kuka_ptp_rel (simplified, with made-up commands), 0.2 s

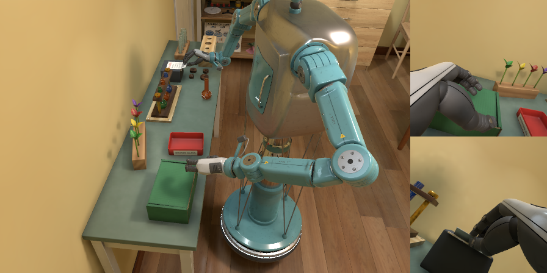R joints 12 67 -84 52 88 82 23, 345 -598 90, 86 5 -51, 51 -13 85, 0, tips 15 40 123, 21 50 124, 4 52 125. L joints -9 74 -29 120 -26 -6 147, 387 238 175, 20 -80 -57, -98 -21 -6, 56, tips 15 -11 125, 21 -82 125, 4 -82 125. Torso joints 435. Base. Camera 485 988 962, -11 -74 -67, -99 16 0

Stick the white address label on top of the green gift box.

R: PTP_REL {A1 0.29, A2 6.39, A3 1.10, A4 9.13, A5 0.40, A6 -1.65, A7 -2.77}
L: PTP_REL {A1 -0.13, A2 -0.01, A3 0.11, A4 0.02, A5 -0.05, A6 0.01, A7 0.01}
L: GRIP(55.5)
